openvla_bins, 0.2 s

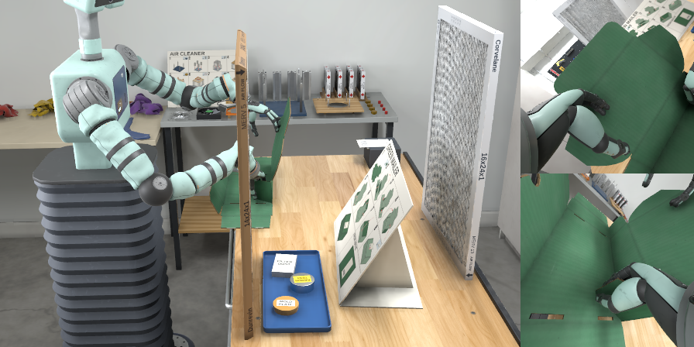R -11 73 2038, 3 92 40, 54 -35 76, 0, tips 16 36 103, 18 46 104, 3 47 104. L 21 -141 2130, 31 91 28, -90 18 40, 62, tips 13 -2 104, 18 -77 105, 4 -74 105. Base. Camera 1821, -2 -92 -39

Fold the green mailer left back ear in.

128 128 128 128 128 128 0 128 128 128 128 128 128 128 128 128 139 128 129 128 128 128 202 128 128 128 128 128 128 128 127 128 128 128 128
